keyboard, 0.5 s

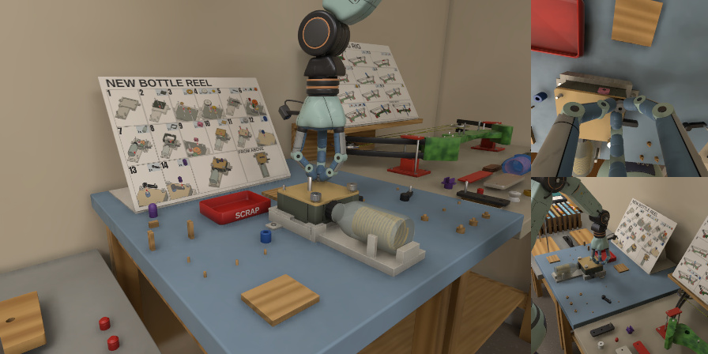R 104 167 636, 0 100 0, 96 0 29, 11, tips 0 -13 144, 13 8 145, -13 2 143. Base. Camera 243, 0 26 97, 100 1 0

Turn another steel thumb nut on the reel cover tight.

> q1 z21 thumb 0 -15 3 index 17 9 5 middle -14 12 6
